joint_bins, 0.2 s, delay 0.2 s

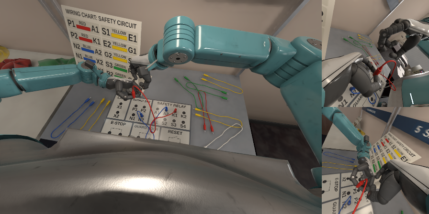R joints 85 12 -83 111 61 -64 63, 350 129 1099, -22 21 -95, 70 71 0, 11, tips 18 28 106, 18 66 107, 6 43 75. L joints 65 65 -92 104 155 -54 -3, 308 144 1047, -73 -68 -11, -66 66 36, 1, tips 17 -35 106, 18 -58 108, 7 -44 63. Torso joints 390. Base. Camera 104 9 1425, 44 6 -90, 14 -99 0

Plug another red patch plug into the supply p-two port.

128 126 127 127 127 128 129 31 128 128 128 128 128 128 128 128 128 121 127 135 126 128 127 129 0 128 128 128 128 128 128 128 128 128 127 128 128 128
